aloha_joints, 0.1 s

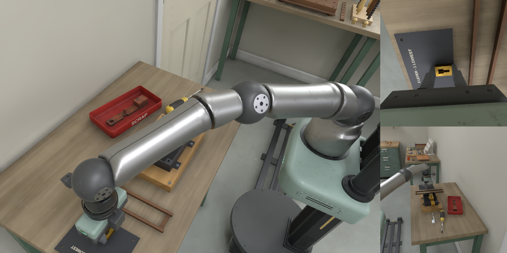R joints -41 74 38 35 -37 78 -117, 489 571 16, 0 0 -100, 0 -100 0, 36. Torso joints 477. Camera 268 756 665, 22 -66 -72, -90 -43 12
[-0.722, 1.288, 0.661, 0.616, -0.646, 1.364, -2.044, 0.32, 0.477]

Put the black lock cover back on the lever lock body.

[-0.714, 1.260, 0.657, 0.642, -0.635, 1.367, -1.988, 0.00, 0.477]
